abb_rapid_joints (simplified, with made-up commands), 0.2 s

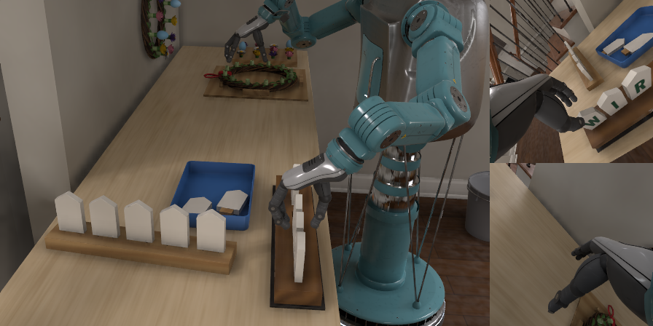R joints 54 38 -36 128 38 -107 51, 479 -197 203, 0 0 -100, 100 0 0, 96, tips 15 -12 123, 21 106 124, 4 106 125. L joints 37 65 12 51 71 -80 -48, 447 685 154, 0 0 -100, -99 13 0, 35, tips 15 -22 125, 24 -72 125, 7 -72 125. Torso joints 294. Base. Camera 611 1462 658, -7 -89 -45, -100 7 2
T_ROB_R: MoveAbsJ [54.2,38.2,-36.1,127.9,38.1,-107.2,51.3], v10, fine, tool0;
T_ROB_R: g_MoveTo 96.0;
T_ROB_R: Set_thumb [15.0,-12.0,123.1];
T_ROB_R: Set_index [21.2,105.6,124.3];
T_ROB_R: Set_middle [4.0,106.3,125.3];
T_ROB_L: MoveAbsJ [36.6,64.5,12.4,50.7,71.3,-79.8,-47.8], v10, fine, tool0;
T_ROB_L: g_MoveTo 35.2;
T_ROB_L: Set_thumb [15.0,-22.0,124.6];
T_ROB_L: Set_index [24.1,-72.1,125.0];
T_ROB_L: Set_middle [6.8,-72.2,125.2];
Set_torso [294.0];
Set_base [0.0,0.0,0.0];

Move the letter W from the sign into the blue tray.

T_ROB_L: MoveAbsJ [34.9,63.0,13.1,49.5,71.3,-77.6,-49.5], v150, fine, tool0;
T_ROB_L: g_MoveTo 12.1;
T_ROB_L: Set_thumb [15.0,-34.8,124.6];
T_ROB_L: Set_index [24.1,-60.7,125.1];
T_ROB_L: Set_middle [6.8,-59.9,125.2];
Set_base [-0.1,0.1,0.0];
